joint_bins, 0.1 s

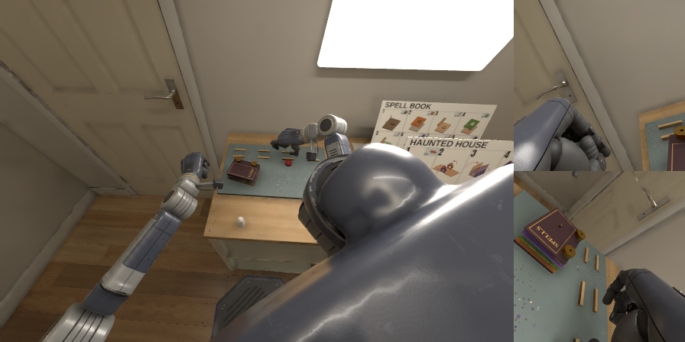R joints 100 38 -57 96 67 -81 -60, 403 -480 99, 21 -14 -97, 87 47 13, 29, tips 16 17 107, 16 77 109, 6 44 74, -10 40 66, -21 39 59. L joints 3 44 -72 82 -10 -36 69, 536 -193 122, 37 -49 -79, -75 35 -57, 0, tips 21 -44 80, 18 -46 124, 6 -43 74, -10 -40 66, -22 -39 60. Torso joints 572. Base. Head -41 52. Camera 89 -52 627, 46 -41 -79, -66 -75 0

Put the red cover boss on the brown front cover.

117 141 129 101 138 117 113 71 128 128 128 128 128 128 128 128 128 128 128 128 128 128 128 128 128 128 128 128 128 128 1 128 128 128 128 128 128 128 128 128 128 128 128 128 128 128 128 128 128 128 128 128
